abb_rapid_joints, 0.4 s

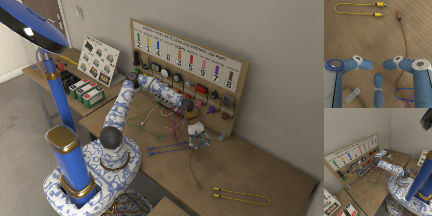R joints -31 67 -88 115 -118 -48 1, 423 -309 149, -2 -52 -86, -22 84 -50, 23, tips 0 -19 132, 16 10 133, -17 10 132. Torso joints 525. Base. Camera -415 -755 1236, 56 50 -66, 67 -74 1
MoveAbsJ [-31.3,66.9,-87.6,114.7,-118.5,-48.3,0.6], vmax, fine, tool0;
g_MoveTo 22.6;
Set_thumb [0.0,-19.1,132.4];
Set_index [16.5,9.7,132.8];
Set_middle [-17.0,9.9,132.3];
Set_torso [525.2];
Set_base [0.0,0.0,0.0];

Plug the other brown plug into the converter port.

MoveAbsJ [-21.0,77.5,-82.8,116.1,-110.2,-47.2,19.7], vmax, fine, tool0;
g_MoveTo 22.8;
Set_thumb [0.0,-18.5,132.7];
Set_index [17.0,9.8,132.5];
Set_middle [-16.9,9.9,132.4];
Set_base [0.1,0.0,0.0];
